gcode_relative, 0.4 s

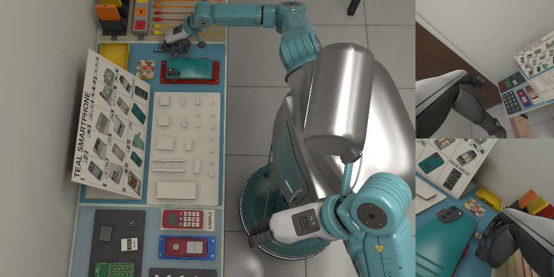R 354 -564 849, 5 12 -99, 94 -34 1, 3, tips 18 34 106, 18 59 108, 7 45 65. L 256 198 1483, 0 0 -100, -100 0 0, 96, tips 15 12 123, 21 -106 124, 4 -106 125. Base. Camera 387 268 2296, -4 -32 -95, -97 24 -4

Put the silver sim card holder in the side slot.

T1 G91 G1 X0.2 Y1.3 Z-3.7 A0.2 B0.2 C0.0 S0.0
